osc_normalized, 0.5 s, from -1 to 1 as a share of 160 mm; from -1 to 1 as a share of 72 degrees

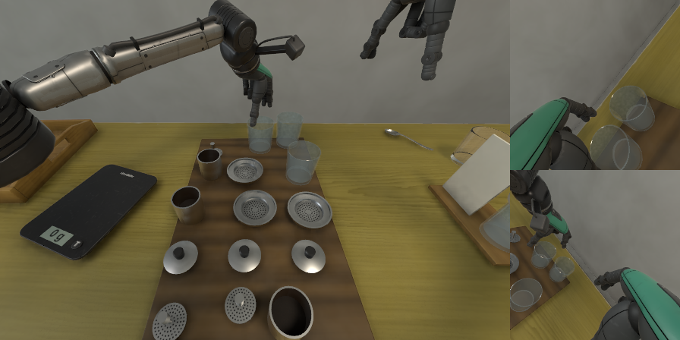R 599 -230 430, 1 0 -100, 94 34 1, 96, tips 15 -12 123, 23 106 124, 6 106 125, -10 40 66, -21 39 60. L 723 -14 277, 1 0 -100, -94 35 -1, 96, tips 15 8 124, 24 -102 126, 6 -102 125, -10 -40 66, -22 -39 60. Base. Head 0 24. Camera 241 0 523, 72 0 -69, 0 -100 0

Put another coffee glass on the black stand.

[0.000, 0.000, 0.000, 0.000, 0.000, 0.000, -1.00, 0.000, 0.000, 0.000, 0.000, 0.000, 0.000, 0.000, 0.000, 0.000, 0.000, 0.000, 0.000, 0.000, 0.000, 0.000, 0.005, -0.001, -0.235, 0.000, 0.000, 0.000, -0.99, 0.000, 0.000, 0.000, 0.000, 0.000, 0.000, 0.000, 0.000, 0.000, 0.000, 0.000, 0.000, 0.000, 0.000, 0.000, 0.000, 0.000, 0.000, 0.000, 0.000]
